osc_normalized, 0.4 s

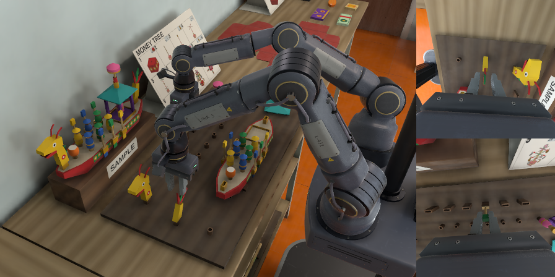R 635 -16 895, 0 0 -100, 0 -100 0, 13. L 487 302 929, 0 0 -100, 100 0 0, 25. Base. Camera 81 943 1746, 33 -68 -65, -90 -44 0

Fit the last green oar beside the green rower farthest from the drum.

[-0.096, -0.012, 0.350, -0.003, 0.004, 0.000, 0.81, 0.000, 0.000, 0.000, 0.000, 0.000, 0.000, 0.54, 0.000, 0.000, 0.000]
